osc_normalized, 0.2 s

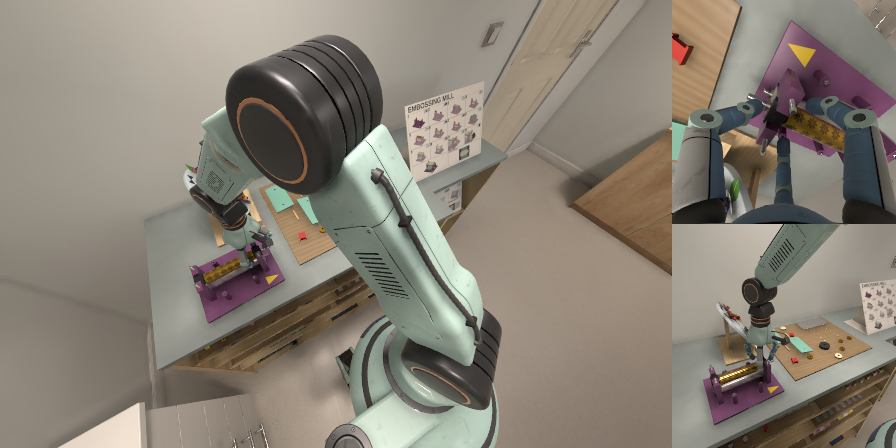R 428 247 96, 0 2 -100, -9 100 2, 57, tips 0 -35 146, 32 18 146, -33 18 146. Base. Camera 33 176 691, 50 -27 -82, -47 -88 0

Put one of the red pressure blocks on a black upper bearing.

[0.000, 0.000, 0.000, 0.000, 0.000, 0.000, 0.16, 0.000, 0.000, 0.000, 0.000, 0.000, 0.000, 0.000, 0.000, 0.000, 0.000, 0.000, 0.000]
